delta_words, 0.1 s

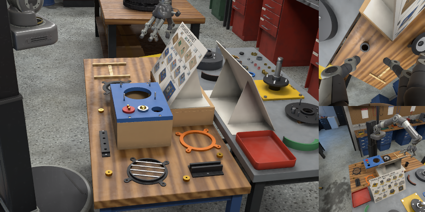R 45 644 2008, -2 100 -3, -67 -4 -74, 65, tips 0 -45 176, 30 125 157, 0 43 178, -30 125 156. Base. Camera 1694, 2 47 88, 100 -5 0

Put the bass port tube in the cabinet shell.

R right 12 down 50 away 24 cw 2 open 1t500500500i500500500m500500500r500500500 B500500500
